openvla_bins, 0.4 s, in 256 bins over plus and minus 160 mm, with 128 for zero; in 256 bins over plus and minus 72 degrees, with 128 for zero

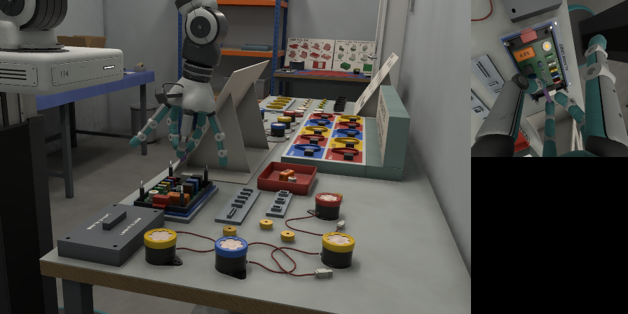R -114 -20 976, -23 92 31, -5 -33 94, 27, tips 0 -22 146, 95 -31 143, 10 14 143, -14 21 146, -90 -29 145. Base. Camera 1168, 4 -96 -28

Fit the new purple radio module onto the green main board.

124 129 132 128 128 128 20 128 128 128 128 128 128 128 128 128 128 128 128 128 128 128 128 128 128
